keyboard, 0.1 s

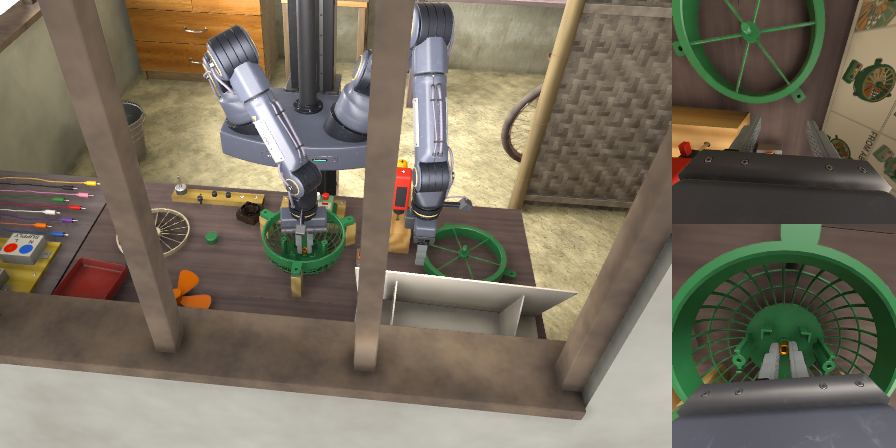R -66 1053 1042, 0 100 0, -100 0 -6, 14. L 216 993 981, 0 100 0, -10 0 -99, 65. Base. Camera 1085, 1 68 73, 100 -1 0

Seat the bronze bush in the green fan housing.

R> z11
